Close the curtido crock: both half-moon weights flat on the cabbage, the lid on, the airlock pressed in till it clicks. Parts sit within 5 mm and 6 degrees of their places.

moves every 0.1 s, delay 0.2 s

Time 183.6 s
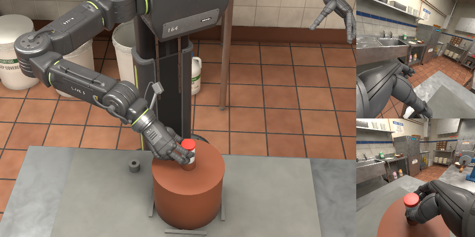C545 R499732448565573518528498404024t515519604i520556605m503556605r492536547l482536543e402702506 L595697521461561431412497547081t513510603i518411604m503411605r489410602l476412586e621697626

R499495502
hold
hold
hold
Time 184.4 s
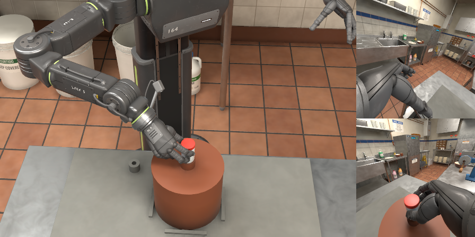C545 R499731448565574518528499404025t513519604i520556605m504556606r492536547l482536543e402702506 L595697520461561431412497547081t513510603i518411604m503411605r489410602l476412586e621697626

hold
R499500502t504528491i498486496m500486494
R498501502t501510498i499495499m500495498
R498501502t500499500i500501500m500501500
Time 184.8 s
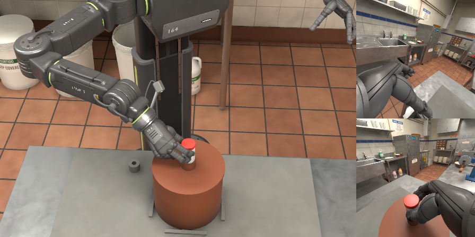C545 R500731448565574518528499404025t513519604i520556605m505556606r492536547l482536543e402702506 L595697520461561431412497547081t513510603i518411604m503411605r489410602l476412586e621697626

Ri500501500
Rt500499500i500502500m500502500
Rt500498500i500502500m500502500
Rt500496499i500505499m500506499r500499501l500499501
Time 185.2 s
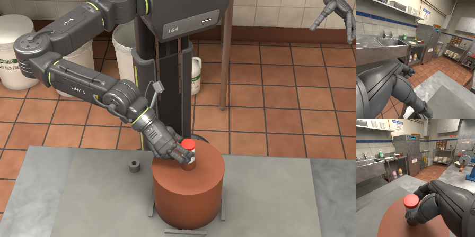C545 R499731448565574518528499404030t513516605i520559606m505558606r492536547l482536543e402702506 L595697520461561431412497547081t513510603i518411604m503411605r489410602l476412586e621697627

Rt499492499i500509499m500510499l500500502
Rt499489500i500513500m500514500r500498505l500499503
R499499501t500487500i500515500m500515500r500499503l501498505
R495494500t500491500r500499506
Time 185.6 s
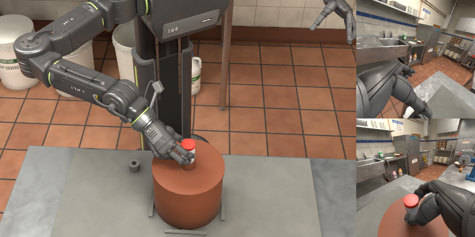C545 R499731448565574518528499404047t513509604i520568605m505569606r492535549l481535545e402702506 L595697520461561431412497547081t513510603i518411604m503411605r489410602l476412586e621697626

R490486499l500500502
R481475496l500500501
R474465494l500500501
R467457492r500500501
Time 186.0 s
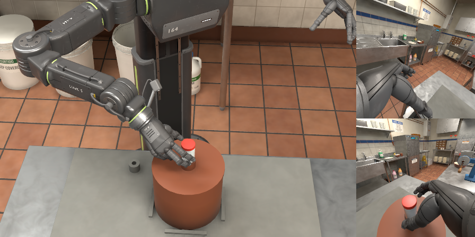C545 R496728448565574518528499404066t513500604i520578605m505579605r492534555l482533549e401701507 L595697520461561431412497547081t513510603i518411604m503411605r489410602l476412586e621697626

R465453492
R466454492
R470460493
R477469495
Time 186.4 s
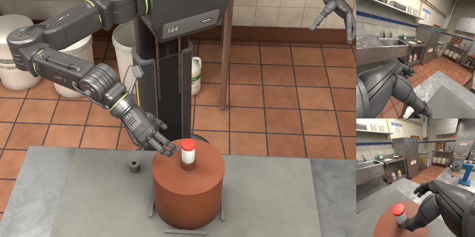C545 R485713445565574518528499404067t513500604i520578605m505579605r492534555l482533550e397698511 L595697520461561431412497547081t513510603i518411604m503411605r489410602l476412586e621697626

R484478497
R491487499
hold
hold
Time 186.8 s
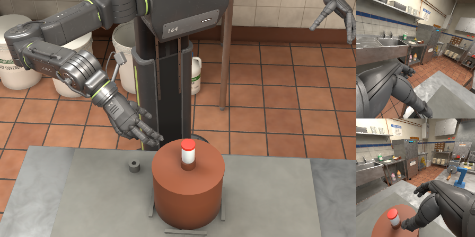C545 R479705443565574518528499404067t513500604i520578605m505579605r492534555l482533550e396697511 L595697520461561431412497547081t513510603i518411604m503411605r489410602l476412586e621697626

hold
hold
hold
hold
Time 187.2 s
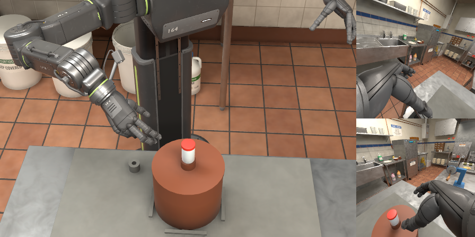C545 R479704443565574518528499404067t513500604i520578605m505579605r492534555l482533550e396697511 L595697520461561431412497547081t513510603i518411604m503411605r489410602l476412586e621697626

hold
hold
hold
hold
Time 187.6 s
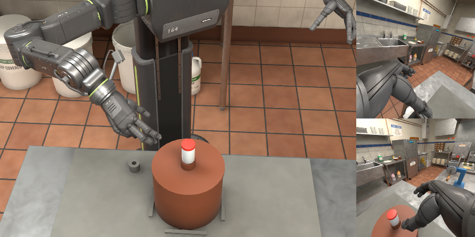C545 R479704443565574518528499404067t513500604i520578605m505579605r492534555l482533550e396697511 L595697520461561431412497547081t513510603i518411604m503411605r489410602l476412586e621697626

hold
hold
hold
hold
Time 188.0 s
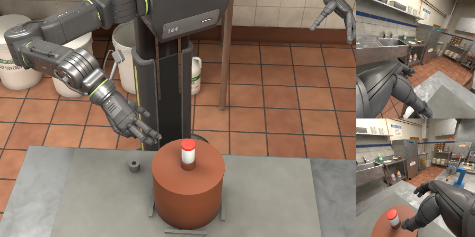C545 R479704443565574518528499404067t513500604i520578605m505579605r492534555l482533550e396697511 L595697520461561431412497547081t513510603i518411604m503411605r489410602l476412586e621697626

done
